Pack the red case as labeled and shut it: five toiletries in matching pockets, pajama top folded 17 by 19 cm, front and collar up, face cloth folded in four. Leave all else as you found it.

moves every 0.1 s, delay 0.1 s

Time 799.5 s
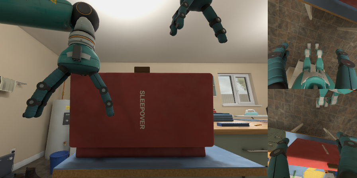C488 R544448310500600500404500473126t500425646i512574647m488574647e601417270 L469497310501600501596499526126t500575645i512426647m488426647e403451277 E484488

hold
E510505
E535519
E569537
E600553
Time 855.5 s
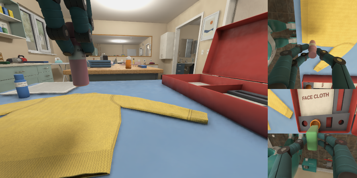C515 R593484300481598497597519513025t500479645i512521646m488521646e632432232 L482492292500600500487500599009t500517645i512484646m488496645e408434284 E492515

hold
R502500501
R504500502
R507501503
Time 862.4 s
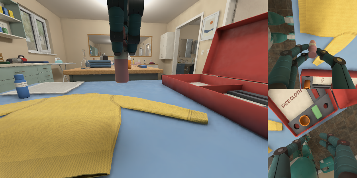C515 R594482290500600500590500457039t500472645i512527647m488527647e629427223 L499492297500600500487500599009t500517645i512484646m488496645e425434291 E492515

R491495486500517500500e504507495 L511499503
R491496486500517501500e502506495 L511499503
R491496486499517500500e500503494 L511500504
R490496486499517500500e501503494 L511500504
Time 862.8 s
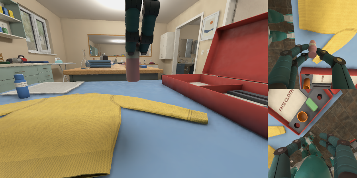C515 R590480284500600501578500438039t500472645i512527647m488527647e630430221 L503491298500600500487500599009t500517645i512484646m488496645e428434291 E492515

R490496486500517500500e502504495 L511499504
R491496486500516500500e500502493 L511499503
R491496487500516500500e500502494 L511500503500499500500t500494498i500511496m500498501
R491496487500517501500e501505497 L511500503
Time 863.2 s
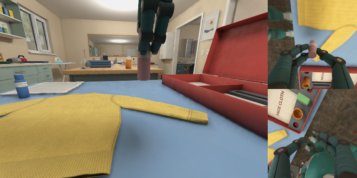C515 R586478277501600500558500418039t500472645i512527647m488527647e630431218 L508491300500600500487500599010t500517645i512484646m488496645e435434293 E492515

R491496486500517500500e503507498 L511499503
R491496486499517500500e503506499 L511500504
R490496486499517500500e500501498 L511500503
R491496487500516500500e501502497 L511499503
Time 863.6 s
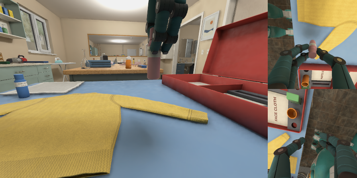C515 R582476272500600500538500408039t500472645i512527647m488527647e631433217 L513491301500600500486500599010t500517645i512484646m488495646e438434293 E492515

R492496489500514501500e502504500 L509499503
R494497491500511501500e501503500 L507500503m500501500
R496498494500507500500 L505500502
R497499496500504500500 L503500500
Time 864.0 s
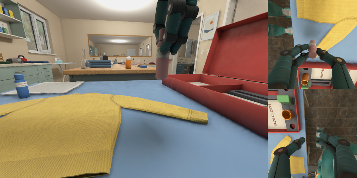C515 R579475267500600501517501401039t500472645i512527647m488527647e631434216 L517491303500600500486500599010t500517645i512484646m488495646e443434293 E492515

R499500498499502500500 L501499500
R500500500
R500500501500500500500
L500500500
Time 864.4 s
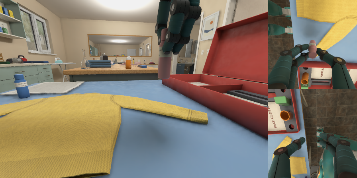C515 R578475266500600500514500401039t500472645i512527647m488527647e631434216 L517491303500600500486500599010t500517645i512484646m488496646e443434293 E492515

hold
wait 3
L499500500
hold
hold
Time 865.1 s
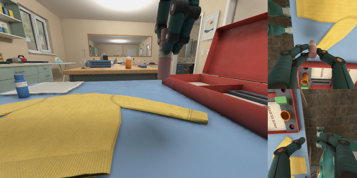C515 R578475266500600500514500401039t500472645i512527647m488527647e631434216 L517491303500600500486500599010t500517645i512484646m488496646e443434293 E492515

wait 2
B500496500
B499491500
L502500500 B498486500
B497482500
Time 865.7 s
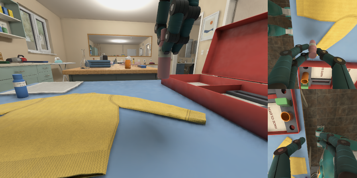C515 R578475266500600500514500401039t500472645i512527647m488527647e630434216 L517491303500600500486500599010t500517645i512484646m488496646e443434293 E492515

B497478500
B497474500
B496471499
B496468499
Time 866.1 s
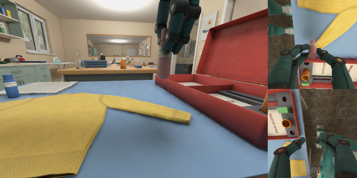C515 R578475266500600500514500401039t500472645i512527647m488527647e631434216 L517491303500600500486500599010t500517645i512484646m488496646e443434293 E492515

R501500499 B496466500
B496464500
B495463500
B495463499
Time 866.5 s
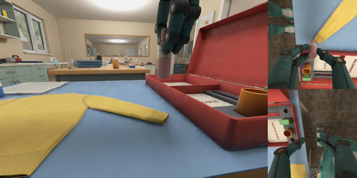C515 R578475266500600500514500401039t500472645i512527647m488527647e631434216 L517491303500600500486500599010t500517645i512484646m488496646e443434293 E492515

B495463499
B495463500
B496465500
B496467500
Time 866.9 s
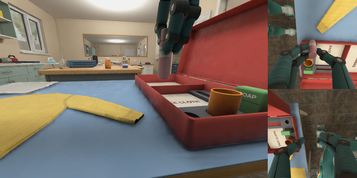C515 R578475266500600500514500401039t500472645i512527647m488527647e631434216 L517491303500600500486500599010t500517645i512484646m488496646e443434293 E492515

B496469499
B496472500
B497476500
B497479500
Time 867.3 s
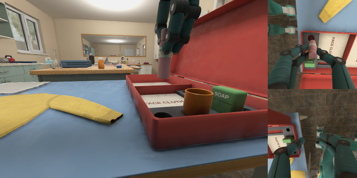C515 R578475266500600500514500401039t500472645i512527647m488527647e630434216 L517491303500600500486500599010t500517645i512484646m488496646e443434293 E492515

B498483499
B499488500
B499493500
hold
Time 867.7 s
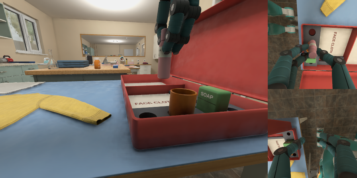C515 R578475266500600500514500401039t500472645i512527647m488527647e630434216 L517491303500600500486500599010t500517645i512484646m488496646e443434293 E492515

hold
hold
hold
hold
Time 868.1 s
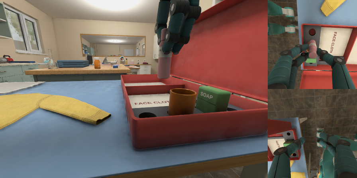C515 R578475266500600500514500401039t500472645i512527647m488527647e631434216 L517491303500600500486500599010t500517645i512484646m488496646e443434293 E492515

hold
hold
L502500500
L506500501
L511500501
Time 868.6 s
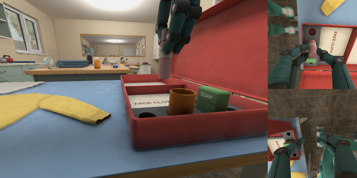C515 R578475266500600500514500401039t500472645i512527647m488527647e631434216 L518491303500600500486500599010t500517645i512484646m488496646e444434293 E492515

L516500502
L522500503
L526501504
L529501503
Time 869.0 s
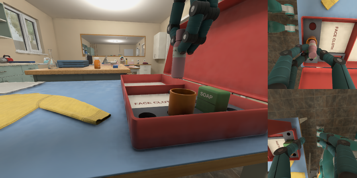C515 R578475266500600500514500401039t500472645i512527647m488527647e631434216 L526491304500600500486500599010t500517645i512484646m488496646e450434293 E492515

L529500503
L529500504
L528500504
L528500504
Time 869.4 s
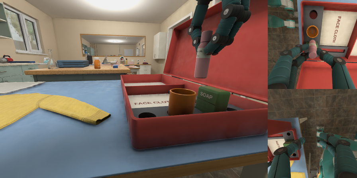C515 R578475266500600500514500401039t500472645i512527647m488527647e631434216 L540491306500600499486501599010t500517645i512484646m488496646e467436290 E492515

L529500503
L529500503
L528501504
L527502504
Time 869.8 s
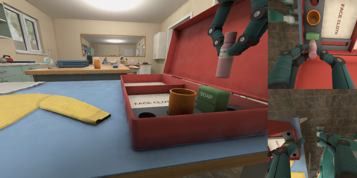C515 R578475266500600500514500401039t500472645i512527647m488527647e631434216 L552491307500600499486501599010t500517645i512484646m488496646e481439285 E492515

L525504503
L518511502
L510518501
L504524501m500501499
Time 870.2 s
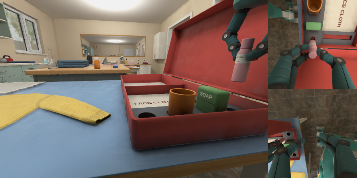C515 R578475266500600500514500401039t500472645i512527647m488527647e631434216 L560496308500600499486501599010t500517645i512484646m488496646e491444280 E492515

L501527501
L500524500
L500519500
L500512500
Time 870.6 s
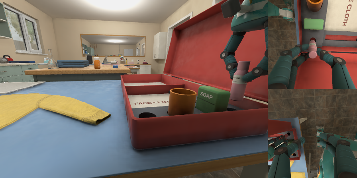C515 R578475266500600500514500401039t500472645i512527647m488527647e631434216 L561505308500600500486500599010t500517645i512484646m488496645e491448282 E492515

L500507500
L500503500
hold
hold
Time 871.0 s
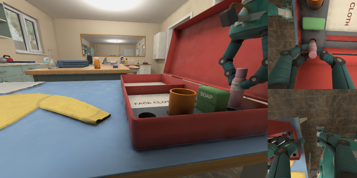C515 R578475266500600500514500401039t500472645i512527647m488527647e631434216 L561508309500600500486500599010t500517645i512484646m488496645e491450282 E492515

L500501500
L500502500
L500503500
L500505500
L500507500
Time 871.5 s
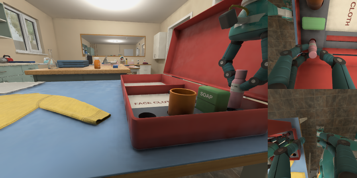C515 R578475266500600500514500401039t500472645i512527647m488527647e631434216 L561509309500600500486500599010t500517645i512484646m488496645e491450283 E492515

L500509500
L500509500501499501500
L500509500
L500509500500500500500
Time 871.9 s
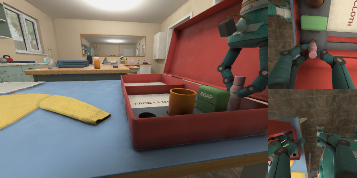C515 R578475266500600500514500401039t500472645i512527647m488527647e631434216 L561513309499600501485499599010t500517645i512484646m488496645e491452283 E492515

L499509500
L499508501
L500506501
L501504500
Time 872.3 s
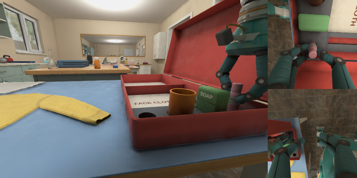C515 R578475266500600500514500401039t500472645i512527647m488527647e631434216 L561517309500600500485500599010t500517645i512484646m488496645e491454283 E492515

L500502500
hold
hold
L500500500
hold
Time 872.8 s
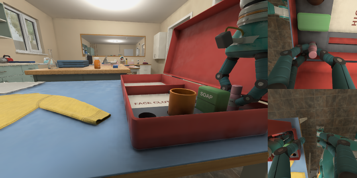C515 R578475266500600500514500401039t500472645i512527647m488527647e631434216 L561517309500600500485500599010t500517645i512484646m488496645e491455283 E492515

Lt500496499i500508497
Lt500499500i500503499
Lt500501500i500499500m500499500
Lt500502500i500498500m500497500
Lt500503499i500497500m500496500
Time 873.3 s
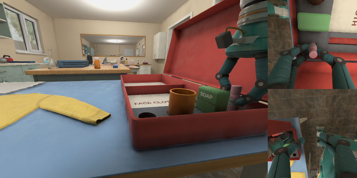C515 R578475266500600500514500401039t500472645i512527647m488527647e631434216 L561517309500600500485500599013t500519646i512482647m488495645e491455283 E492515

Lt500504500i500496500m500495501
Lt500509500i500490500m500482501
Lt500506500i500493500m500482501
hold
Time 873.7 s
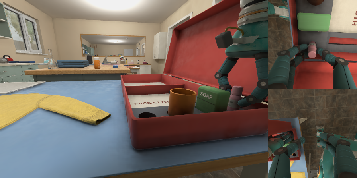C515 R578475266500600500514500401039t500472645i512527647m488527647e631434216 L561517309500600500485500599026t500524645i512477647m488486646e491455283 E492515

Lt500501500i500499500
hold
hold
L500498500m500499500
L500495500
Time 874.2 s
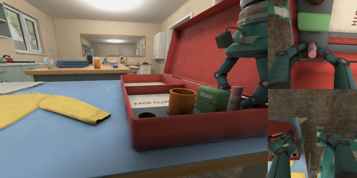C515 R578475266500600500514500401039t500472645i512527647m488527647e631434216 L561517309500600500485500599035t500527645i512474647m488475646e491454283 E492515

L500490500
L500486500
L500480500
L500476500
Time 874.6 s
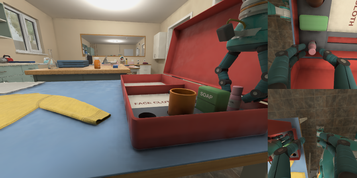C515 R578475266500600500514500401039t500472645i512527647m488527647e631434216 L561512309500600500485500599036t500527645i512474647m488474646e491451283 E492515

L500474500
L500475500
L500479501
L500484501
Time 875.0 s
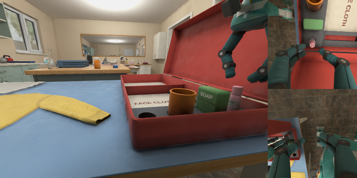C515 R578475266500600500514500401039t500472645i512527647m488527647e631434216 L561503309500600500486500599036t500527645i512474647m488474646e491447281 E492515

L501489500
L500493500
hold
L500499500
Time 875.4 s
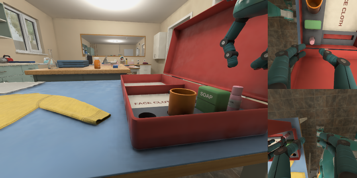C515 R578475266500600500514500401039t500472645i512527647m488527647e631434216 L561497309500600500486500599036t500527645i512474647m488474646e492445280 E492515

hold
hold
R498501501t500496500i500504500m500504500e498496500 L496500500t500505500i500496500m500495500
R495502504e496491501 L491500500t500510500i500490500m500490500
R490503507t500497500i500503500e494487506 L483498501
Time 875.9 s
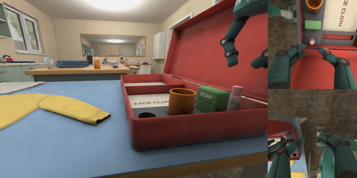C515 R578475266500600500514500401042t500470645i512529647m488529647e630432216 L559497309500600500486500599039t500529645i512473647m488472646e489444282 E492515

R486504510e496487515 L476497501
R481506514e500489530 L467497501
R478508517e503494544 L460497501
R477508517 L458496501
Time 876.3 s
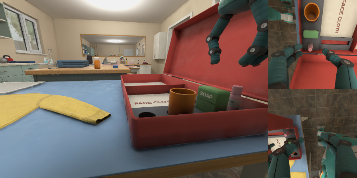C515 R571477271500600500514500401046t500468645i512531647m488531647e629427229 L548496309500600501486499599055t500536645i512464647m488465646e473440289 E492515

R477507516e504513562 L461496500
R482506513e503517555 L469497499
R487505509e498509532 L478498500499501500500
R490503506e492490507 L483498500
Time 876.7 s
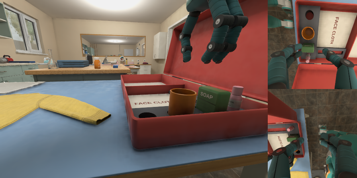C515 R563480277500600500514500401046t500468645i512531647m488531647e631432247 L534495309500600501486499599055t500537645i512464647m488465646e461438292 E492515

R490502505e487477493 L483498500
R490501506e485474491 L483497500
R486503509e480472494 L477498500
R480505513e472467500 L467497501
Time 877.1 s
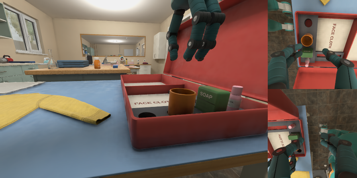C515 R559481280501600500514500401046t500468645i512531647m488531647e626424247 L526494309500600500486500599055t500537645i512464647m488465646e453437294 E492515

R474505514e470471510 L458496501
R472505514e472479518 L456495501
R472505514e474486522 L456496500
R472504514e475490523 L457496500
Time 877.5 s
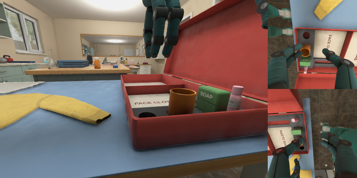C515 R547483286501600500514500401046t500468645i512531647m488531647e610410253 L507492310500600500486500599055t500537645i512464647m488465646e432435293 E492515

R472504513e476493524 L457496500
R472504513e477496525 L456496500
R472504513e478499525 L456497499
R472504512e481506528 L457499498
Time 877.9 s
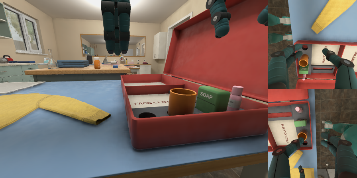C515 R534485292501600500514500401046t500468645i512531647m488531647e599408264 L488490309500600500486500599055t500537645i512464647m488465646e414436288 E492515

R475503509e488514530 L463499498
R482502506e495517527 L474499498
R488502503e498517523 L482500498
R490502502e499520523 L484500498
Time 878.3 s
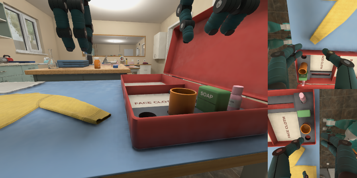C515 R525486295500600500514500401046t500468645i512531647m488531647e595414276 L474490309500600500486500599055t500537645i512464647m488465646e403436282 E492515

R489502502e500530529 L483500499
R491501503e501533528 L478500499
Re501520515 L469500498
L467500497
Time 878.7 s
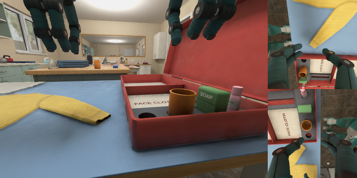C515 R521487296500600500514500401046t500468645i512531647m488531647e595425286 L465490308500600500486500599055t500537645i512464647m488465646e395437277 E492515

R499499499 L480500497
hold
hold
hold
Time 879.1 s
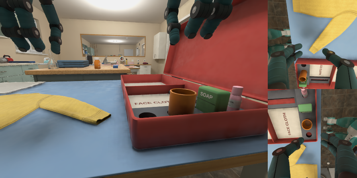C515 R521487296500600500514500401046t500468645i512531647m488531647e595425286 L458490307500600500486500599055t500537645i512464647m488465646e391438274 E492515

hold
hold
B500502500
B501505500
